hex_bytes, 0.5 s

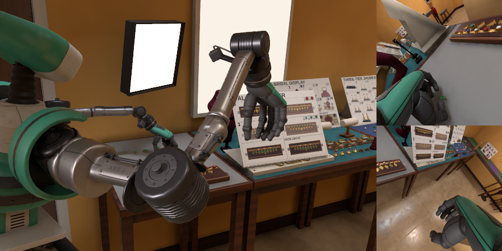R 162 262 747, -13 98 -13, 70 19 69, 36, tips 15 21 124, 21 72 125, 4 72 125, -12 73 122, -27 75 109. L -91 584 1380, 6 100 0, -100 6 -3, 13, tips 18 -27 106, 18 -67 108, 7 -43 74, -10 -40 66, -22 -39 59. Base. Camera 600, 1 31 95, 100 -2 0

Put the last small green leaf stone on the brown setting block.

8008008008008008009F28008008008008008008008008008008008008008008008047FD83480B821A37DE0800800800800800800800800800800800800800800800800800800
